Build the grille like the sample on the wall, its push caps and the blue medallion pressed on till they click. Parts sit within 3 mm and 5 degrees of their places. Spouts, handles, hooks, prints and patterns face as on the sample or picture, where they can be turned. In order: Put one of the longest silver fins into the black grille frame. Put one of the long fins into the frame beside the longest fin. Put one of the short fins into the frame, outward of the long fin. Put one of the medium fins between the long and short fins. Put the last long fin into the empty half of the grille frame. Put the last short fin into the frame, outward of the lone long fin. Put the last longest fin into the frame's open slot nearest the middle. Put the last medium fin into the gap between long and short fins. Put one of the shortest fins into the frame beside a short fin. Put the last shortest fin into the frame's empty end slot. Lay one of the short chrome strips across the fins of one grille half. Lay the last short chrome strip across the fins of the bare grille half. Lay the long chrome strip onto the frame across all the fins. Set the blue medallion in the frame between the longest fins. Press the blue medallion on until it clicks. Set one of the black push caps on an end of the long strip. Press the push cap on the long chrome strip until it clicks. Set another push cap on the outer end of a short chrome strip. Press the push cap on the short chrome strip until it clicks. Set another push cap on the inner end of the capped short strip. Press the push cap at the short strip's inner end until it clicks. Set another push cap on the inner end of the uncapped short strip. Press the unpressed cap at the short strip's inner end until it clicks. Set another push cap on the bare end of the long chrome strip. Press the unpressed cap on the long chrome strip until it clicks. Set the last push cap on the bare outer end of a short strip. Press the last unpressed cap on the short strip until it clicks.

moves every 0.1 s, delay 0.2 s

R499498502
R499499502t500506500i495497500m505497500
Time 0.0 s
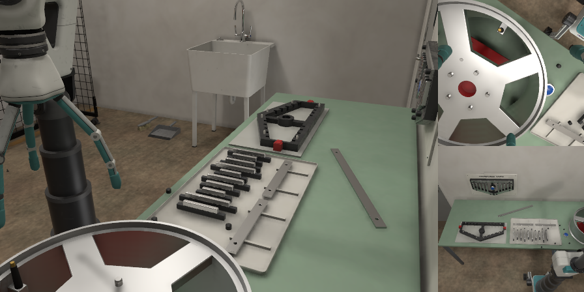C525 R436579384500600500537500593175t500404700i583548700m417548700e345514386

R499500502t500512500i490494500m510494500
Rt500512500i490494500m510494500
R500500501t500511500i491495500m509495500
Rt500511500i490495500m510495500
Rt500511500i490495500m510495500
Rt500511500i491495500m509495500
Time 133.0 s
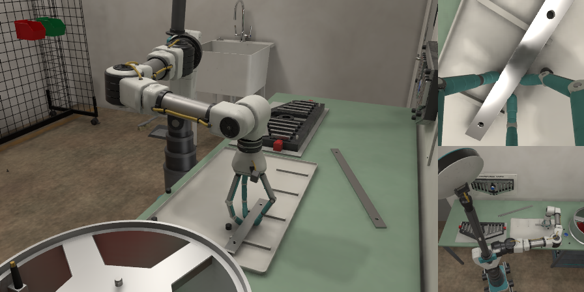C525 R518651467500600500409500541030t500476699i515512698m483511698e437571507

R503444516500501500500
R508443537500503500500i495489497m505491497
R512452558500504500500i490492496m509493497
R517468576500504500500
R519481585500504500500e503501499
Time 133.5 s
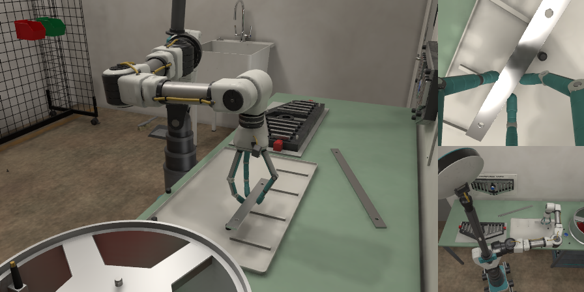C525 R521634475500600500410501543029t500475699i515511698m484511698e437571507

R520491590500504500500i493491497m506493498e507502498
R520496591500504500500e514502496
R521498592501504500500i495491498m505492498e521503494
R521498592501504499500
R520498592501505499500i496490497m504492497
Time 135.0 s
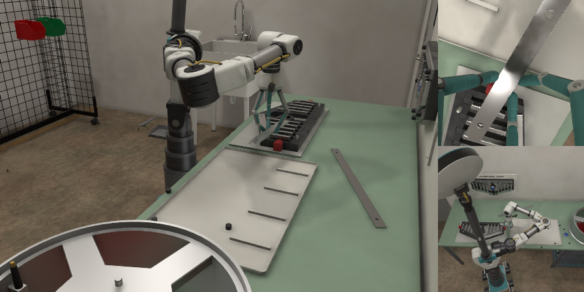C525 R545629578501600498418502557027t500475699i513510697m486510697e494571508

R520499592500505499500
R520499592500505499500e585495561
R520499592500504499500i497490498m502491498e578494567
R520499592500504499500e570492572
R520498592500504499500
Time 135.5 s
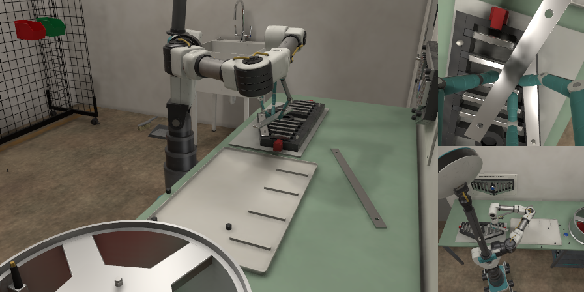C525 R553629613502600498422503562027t500475699i513510697m486510697e530569530

R520499592500504499500
R520499592500504499500
R520499592501505499500
R520499591501505499500
R520501591501505499500t500514496i498489498m501492499
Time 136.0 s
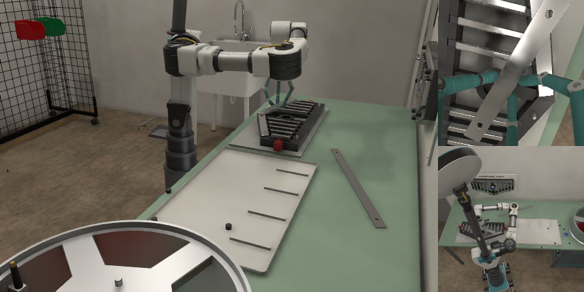C525 R560629644502600497425504566027t500475699i513510698m486510697e549567556

R519504588500504499500
R517512579500503499500
R513519565500503499500
R508523543
R504523523
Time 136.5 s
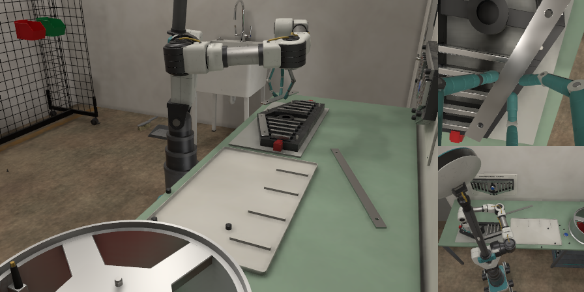C525 R568632680502600496429504570027t500475699i513510698m486510697e560567594

R502516510501501499500
hold
hold
hold
hold
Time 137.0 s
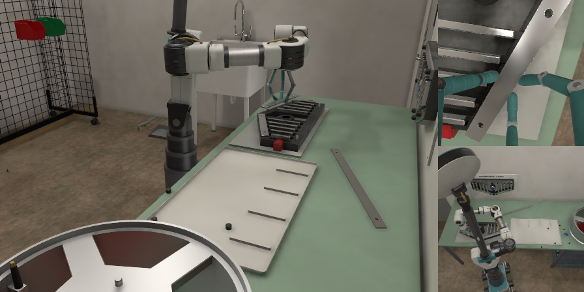C525 R569638686502600497430504571027t500475699i513510698m486510697e560570600

Rm500491499
hold
R499501500
R498504500499500501500
R498506500498500501500
R499506501
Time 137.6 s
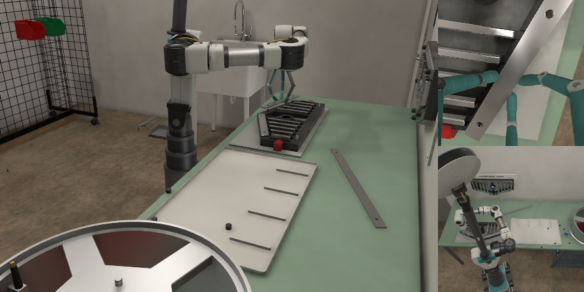C525 R569639686502600497430504571027t500474699i513510698m485510698e560570599

R499505501
R499504501
R499504501
R499503501
R499503502
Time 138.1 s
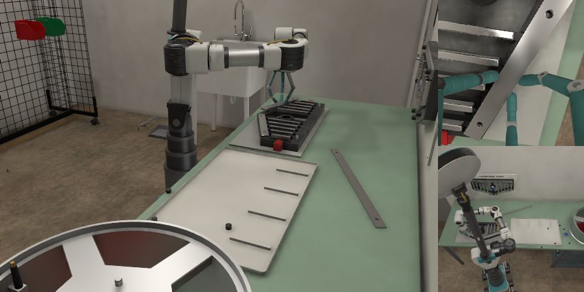C525 R569641685502600495430504571027t500474699i513510698m485510698e560571600

R499504501
R499504501
R499505501
R499504501t500507498i499495499m501495499
Rt500500499i499500500m500499500
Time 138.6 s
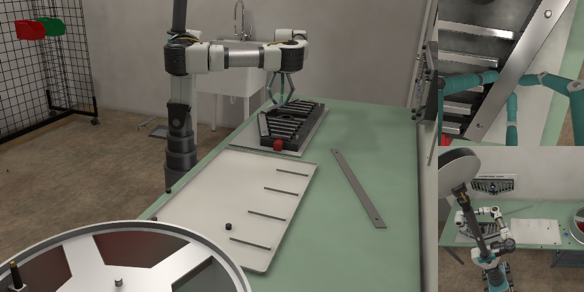C525 R569643685502600496430504571027t500474699i513510698m485510698e560572600

Rt500499500i501501500m499500500
Rt500499500i502501500m498501500
Rt500499500i503501500m497501500
Rt500498500i503501500m496501500
Rt500496500i508503501m491504501
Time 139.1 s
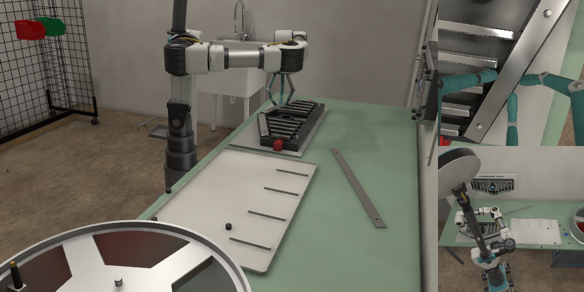C525 R569644686502600496430504571031t500472699i514511698m485511697e560573600

Rt500497500i509503501m489504502
Rt500500501m489505502
Rt500502500i504501501m491503502
R499495501m499500501
R499486501m502499500
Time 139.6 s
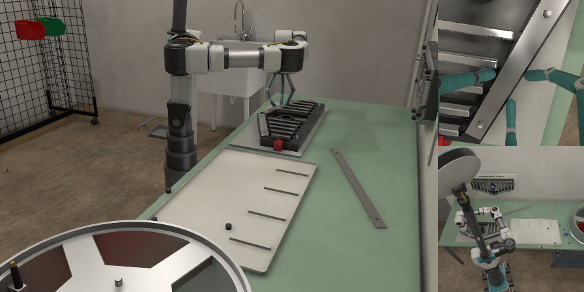C525 R569644685502600495430504571049t500470700i524515699m471516699e560573600

R501473493500498500500t500496500i504502500m500501500
R504461479500495500500
R508459458500492500500
R512467438500490500500
R515479424501489500500
